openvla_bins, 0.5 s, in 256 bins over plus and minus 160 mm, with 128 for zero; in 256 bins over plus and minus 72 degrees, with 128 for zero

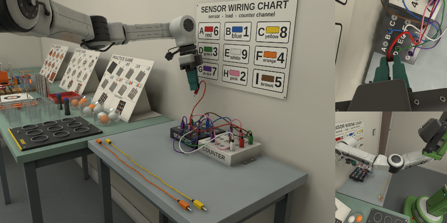R 103 -95 1111, 21 96 18, -40 25 -88, 11. Base. Camera 418, 0 -96 -28

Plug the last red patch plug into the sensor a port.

138 155 148 116 135 102 0 128 128 128
